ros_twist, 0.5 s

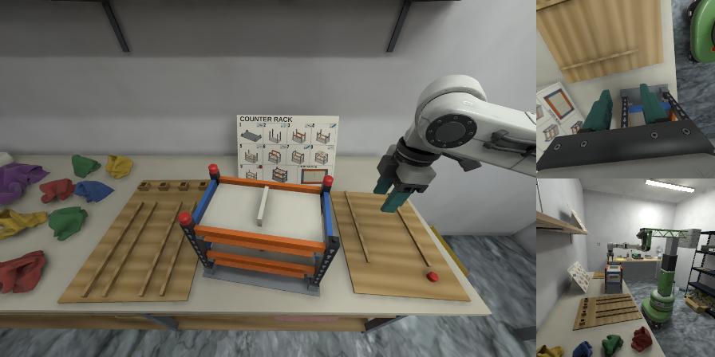R 816 -85 254, 1 0 -100, -99 11 -1, 46. Base. Head 0 43. Camera 525 195 590, 73 0 -68, 0 -100 0

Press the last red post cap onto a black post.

twist: {linear: {x: -0.078, y: -0.164, z: -0.146}, angular: {x: 0.01, y: 0.01, z: 0.41}}
gripper: {position: 0.046}
cmd_vel: {linear: {x: 0.000, y: 0.000}, angular: {z: 0.000}}
head: {pan: 0.00, tilt: 0.00}
